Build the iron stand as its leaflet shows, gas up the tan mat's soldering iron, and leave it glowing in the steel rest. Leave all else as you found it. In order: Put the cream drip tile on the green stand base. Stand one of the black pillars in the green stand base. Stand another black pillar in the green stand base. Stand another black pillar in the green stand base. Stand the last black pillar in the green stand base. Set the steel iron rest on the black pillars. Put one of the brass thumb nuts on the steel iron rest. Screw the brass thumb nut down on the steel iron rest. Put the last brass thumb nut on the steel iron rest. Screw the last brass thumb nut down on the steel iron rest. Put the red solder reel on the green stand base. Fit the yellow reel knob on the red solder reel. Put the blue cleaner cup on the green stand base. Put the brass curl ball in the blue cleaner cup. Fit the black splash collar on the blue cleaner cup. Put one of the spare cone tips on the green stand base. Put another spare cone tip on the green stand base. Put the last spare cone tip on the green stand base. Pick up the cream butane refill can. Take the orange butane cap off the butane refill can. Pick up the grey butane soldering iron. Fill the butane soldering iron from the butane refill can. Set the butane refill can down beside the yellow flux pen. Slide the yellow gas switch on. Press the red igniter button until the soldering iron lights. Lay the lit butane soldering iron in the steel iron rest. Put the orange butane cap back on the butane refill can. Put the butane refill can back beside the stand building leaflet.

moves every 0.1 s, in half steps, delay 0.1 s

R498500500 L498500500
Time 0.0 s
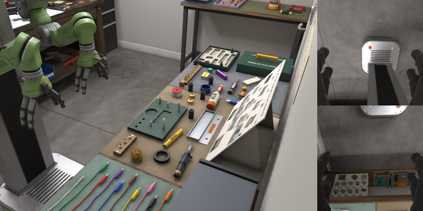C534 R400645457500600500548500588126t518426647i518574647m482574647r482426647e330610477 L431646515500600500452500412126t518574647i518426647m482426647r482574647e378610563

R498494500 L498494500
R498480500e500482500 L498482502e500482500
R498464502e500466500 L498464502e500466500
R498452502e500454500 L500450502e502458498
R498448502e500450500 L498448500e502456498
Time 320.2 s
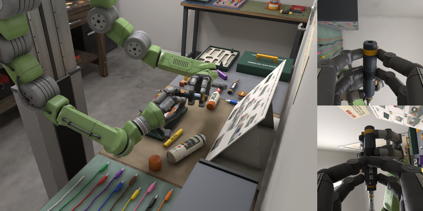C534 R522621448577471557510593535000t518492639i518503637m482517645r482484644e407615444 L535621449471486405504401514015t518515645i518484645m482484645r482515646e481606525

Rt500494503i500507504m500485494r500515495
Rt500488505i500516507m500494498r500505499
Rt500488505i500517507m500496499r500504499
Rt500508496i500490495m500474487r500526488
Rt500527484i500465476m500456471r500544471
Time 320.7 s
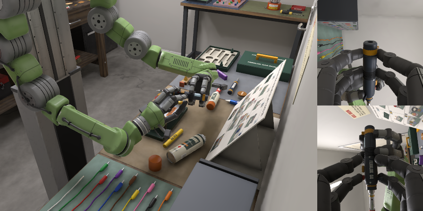C534 R522621448577471557510593535021t518480644i518517644m482519646r482480646e407615444 L535620449471486405504401514015t518515645i518484645m482484645r482515645e481606525

Rt500531481i500460470m500452464r500548465
Rt500518489i500476482m500455467r500544469
Rt500511494i500485491m500462476r500537478
Rt500505498i500492497m500469483r500530485
Rt500498501i500500501m500477490r500522491
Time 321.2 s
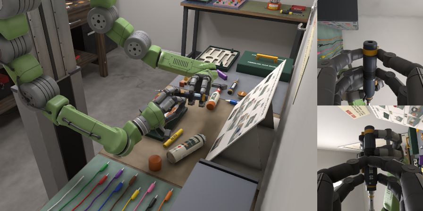C534 R522621448577471557510593535000t518493639i518503637m482517645r482484644e407615444 L535621449471486405504401514015t518515645i518484645m482484645r482515646e481606525

Rt500492503i500509505m500486495r500513496
Rt500490503i500513505m500491496r500509497
Rt500487504i500517506m500498498r500502499
Rt500482504i500523505m500509500r500491500
Rt500480504i500524504m500516501r500485501
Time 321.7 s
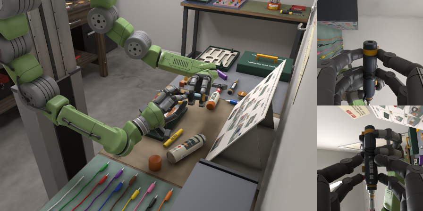C534 R522621448577471557510593535029t518476644i518521645m482521646r482478645e407615444 L535620449471486405504401514015t518515645i518484645m482484645r482515645e481606525

Rm500517501r500484501 Lt500466479i500549462m500550459r501453465
Rt500493501i500509501r500489501
Rm500504500r500496500
hold
Rt500501500i500499500
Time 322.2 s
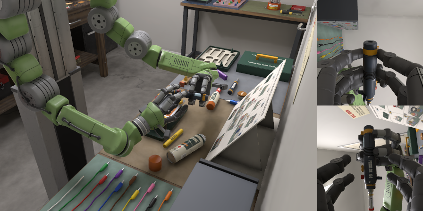C534 R522622448577471557509593535059t518462647i518538647m482537647r482464646e407615444 L535620449471486405504401514015t518515645i518484645m482484645r482515645e481606524

hold
hold
Rt500501500
hold
hold
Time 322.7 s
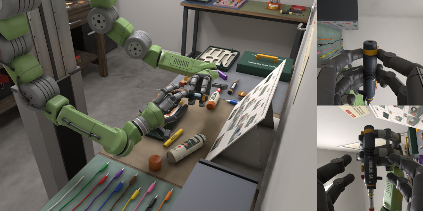C534 R522622448577471557509593535058t518463647i518537647m482536647r482464646e407615444 L535620449471486405504401513015t518515645i518484645m482484645r482515645e481606524

R494500498
R490502494
R482506488
R468510478498500498500
R456514468492500496500
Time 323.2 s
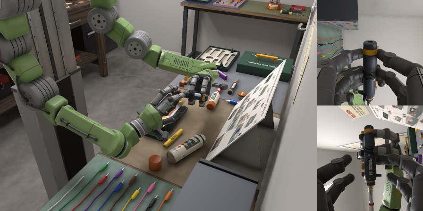C534 R518623446577471557510593534057t518464647i518537647m482536647r482464646e406615444 L535620449471486405504401513015t518515645i518484645m482484645r482515645e481606524

R458514468478500490500
R468512472460498480500 L496498502502502496500
R486508480438494468500e534480476 L494496504506510484500e504500500
R498504486422492460500e528482478 L492494506510520472500e532480494
R504500488416490454500e540488468 L490494510516530456500e528480494
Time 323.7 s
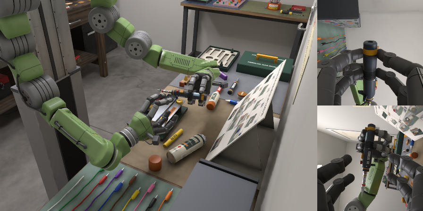C534 R512626439570483569530595493057t518464647i518537647m482536647r482464646e410613441 L534620450463493407494401510015t518515645i518484645m482484645r482515645e484604524

R506502490414486450500e524498480 L484494512520538446500e544464486
R506500490416482446500e538492468 L478492514522542440500e530474490
R504502490418478446500e524494480 L472494516524544438500e524458482
R504504490420474444500 L468500520524544436500e508458482
R504506492422470444500e524498482 L464504520524544436500e492450482
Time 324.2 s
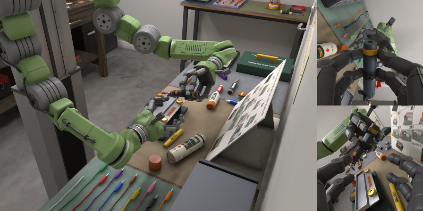C534 R513628437556511582572543446057t518464647i518537647m482536647r482464646e418613434 L528621454441536428446416503015t518515645i518484645m482484645r482515645e490596520

R504508492424466444500e520502486 L458512522524544436500m500549460e474450486
R504508492426464442500e518504488 L452518526524544436500e456456490
R504508494430458444500 L446526528522544438500e438476498
R506510494432454444500e526494486 L442534530522544438500e426504504
R506514494434452446500e532480488 L438544532524544438500e416530514
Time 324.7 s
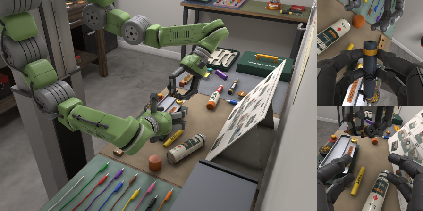C534 R514631435542538582590475466057t518464647i518537647m482536647r482464646e425613430 L518627461450576458414452515015t518515645i518484645m482484645r482515645e481588519

R504516494436448446500e518482494 L432552534524544438500e408540526
R504516494438446448500e514486496 L432554536522542442500e406542540
R504520496438442450500 L436554534520536448500
R506520496440438452500e516496500 L452540528516528460500e438532546
R506522496442436456500 L470526520510518474500
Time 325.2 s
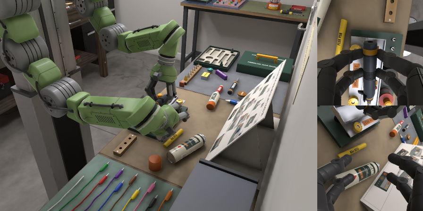C534 R515638433528568567562433542057t518464647i518537647m482536647r482464646e432609429 L501642471490599488411496545015t518515645i518484645m482484645r482515645e454600530

R506526494444434458500 L488512510
R506528494446432462500 L496504504502502498500
R506528496446430464500
R504530496446428468500 L498498500
R502530496448428472500
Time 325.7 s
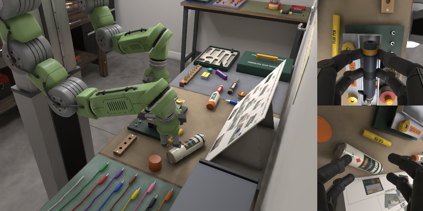C534 R517645431520587546504453588057t518464647i518537647m482536647r482464646e435611431 L500644472495599491412499548015t518515645i518484645m482484645r482515645e452601532

R502532498450426478500
R502530498454428482500
R502528496458436486500
R502520496468452490500
R500514498480468494500
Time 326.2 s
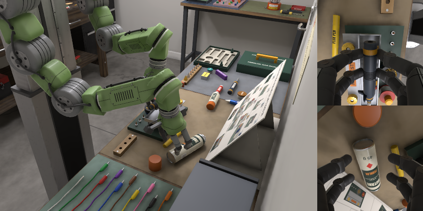C534 R518654428516597517441496581057t518464647i518537647m482536647r482464646e436615436 L500644472494599491412499548015t518515645i518484645m482484645r482515645e452601532

R498506500490484498500
hold
R498498502
hold
hold
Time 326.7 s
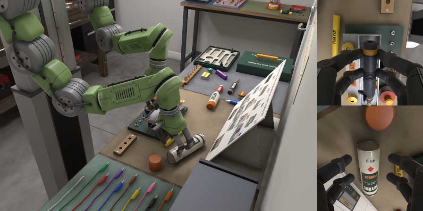C534 R518655428516598513435500576057t518464647i518537647m482536647r482464646e436615437 L500644472494599491412499548015t518515645i518484645m482484645r482515645e452601532

hold
R500506500 L498506502500500498500
R500516500 L500512502
R500526502 L500522504
R502534502 L500526504500498500500
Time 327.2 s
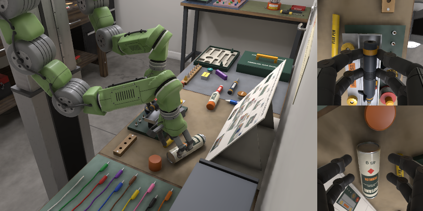C534 R518658428516598513435500576057t518464647i518537647m482536647r482464646e436615437 L500646473495599491412500548015t518515645i518484645m482484645r482515645e452603532

R504536504500500498500 L498526504
R502534504 L498520502
R500524504 L498514500
R500514504 L498508500
L498502500500500498500
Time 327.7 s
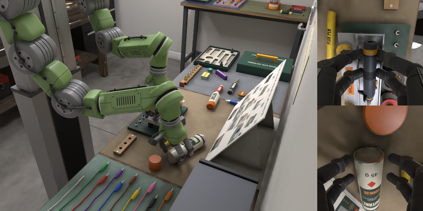C534 R519665429516598513435500576057t518464647i518537647m482536647r482464646e435616438 L500651473495599491412500547015t518515645i518484645m482484645r482515645e451605533

hold
hold
Rt500503500i500497500m500497500r500503500 L498500502t500473486i500540475m500541474r500461476
Rt500505500i500495500m500495500r500505500 Lt500490496i500516494m500516494r500485494
Rt500505500i500494500m500495500 Lt500501500i500500501m500500501r500500501
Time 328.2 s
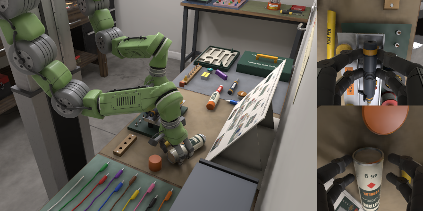C534 R519666429516598513435500576053t518466647i518535647m482534647r482466646e435617438 L501652473496599491412501547016t518516646i518484645m482484645r482516646e451605533

Rt500505500i500494500m500495500r500505500 Lt500501500i500499500m500499500r500501500
Rt500505500i500494500m500495500r500505500 Lt500501500i500499500m500499500r500501500
Rt500505500i500494500m500495500r500505500 Lt500501499i500499499m500499499r500502499
Rt500502500i500494500m500494500r500505500 Lt500505500i500495500m500495500r500507500
Rt500515496i500478493m500478493r500521494 Lt500513500i500487500m500487500r500515500
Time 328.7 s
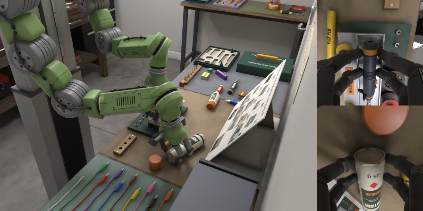C534 R519666429516598513435500576042t518471647i518529647m482529647r482471647e435617438 L501652473496599491412501547022t518518646i518481646m482481646r482518646e451605533

Rt500530487i500458479m500458480r500541481 Lt500514501i500486501m500482501r500520501
Rt500541478i500446464m500446465r500554466 Li500491501m500480501r500521501
Ri500448465 Lm500484501r500520501
Ri500448466m500448467 Lt500501500i500498500m500498500r500504500
Rt500538480 Lm500504500r500496500
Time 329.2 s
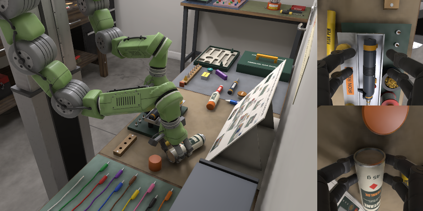C534 R519666429516598514435500576036t518474646i518526646m482527646r482473646e435617438 L501652473496599491412501547048t518533647i518469646m482461646r482540646e451605533

L498496500i500497500m500506500r500493500
L498490500
L498476500
L498462500i500500501
L498458500
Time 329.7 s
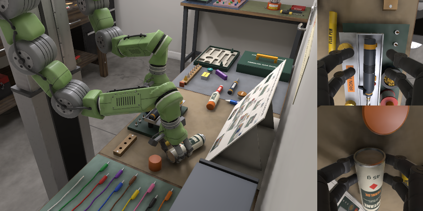C534 R519666429516598514435500576036t519474646i518526646m482527646r482473646e435617438 L501648473496599491412501547051t518533646i518466646m482467646r482534646e451604533

L498462502i500501500
L498474500
L498488500
hold
hold
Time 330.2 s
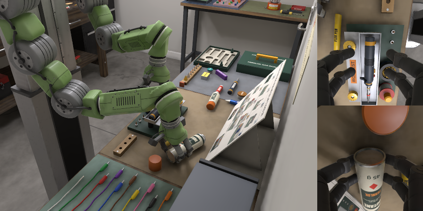C534 R519666429517598514436500576036t519474646i518526646m482527646r482473646e435617438 L500642473496599491412501547050t518533646i518467647m482467646r482534646e452600532

hold
R498498500
R496492500
R494480496
R492458484500496500500
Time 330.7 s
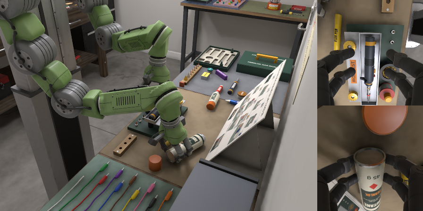C534 R519664429516598513435500576036t519474646i518526646m482527646r482473646e435617438 L500642473496599491412500547050t518533646i518467647m482467646r482534646e452600532

R490438468500492500500 L498500494
R484424444500486500500 L498502472
R482416420500478500500 L498506442502500498500
R482414400500472500500 L500514406504500498500e546508438
R482414390500468500500e522470470 L500522380506502496500e554508414
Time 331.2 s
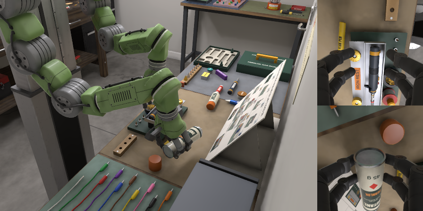C534 R515645413514598516425501566036t519474646i518526646m482527646r482473646e439611430 L500644462496600493412500547050t518533646i518467647m482467646r482534646e458601525

R482414388500468500500e520480466 L500532364506502496500e552504400
R482414388500468502500 L498540364506500496500
R482412388502466504500 L498540368504500496500
R476414392500466502500 L498540380504502496500
R478424396498468500500 L498530408
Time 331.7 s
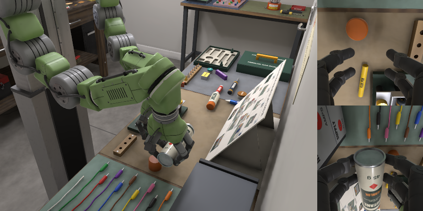C534 R510624384509598520409500540036t519474646i518526646m482527646r482473646e446588415 L501654427499600500412499548050t518533646i518467647m482467646r482534646e469599497

R480442406498472500500 L498518440500500496500
R486476432500480500500 L500508474
R492510458500486500500e510490470 L500502496
R496536482e500510488 L500500504
R498546498e496520500
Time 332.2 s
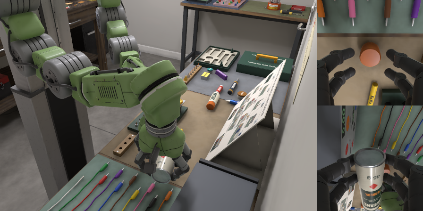C534 R507621367505598521403500524036t519474646i518526646m482527646r482473646e449578405 L501656419500600501412500548050t518533646i518467647m482467646r482534646e470597490

R498544504
R498528504
R498514502
hold
hold
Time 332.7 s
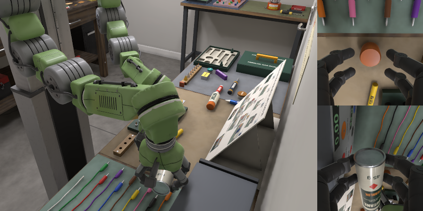C534 R507628367505598521403500524036t519474646i518526646m482527646r482473646e448582405 L501656419500600500412500548050t518533646i518467647m482467646r482534646e471598490

hold
hold
hold
R500496506 L500498504
L500500504
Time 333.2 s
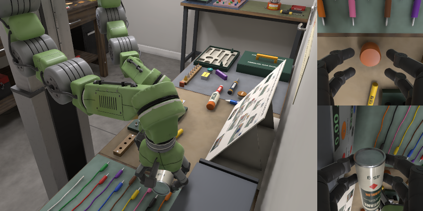C534 R507628367505598521403500524036t519474646i518526646m482527646r482473646e448582406 L501656419500600500412500548050t518533646i518467647m482467646r482534646e471598490

L500500504
hold
hold
L500506504
L500514504
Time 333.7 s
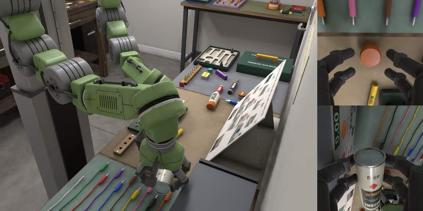C534 R507628367505598521403500524036t519474646i518526646m482527646r482473646e448582406 L501657419500600500412500548050t518533646i518467647m482467646r482534646e471598490

L500526504
L498534504
L498536504
L500532504
L500524504
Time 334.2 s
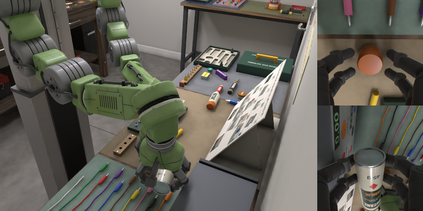C534 R507628367505598521403500524036t519474646i518526646m482527646r482473646e448582406 L501665419500600501412500548050t518533646i518467647m482467646r482534646e471600490

L498516504498500500500
hold
hold
L500498502
hold
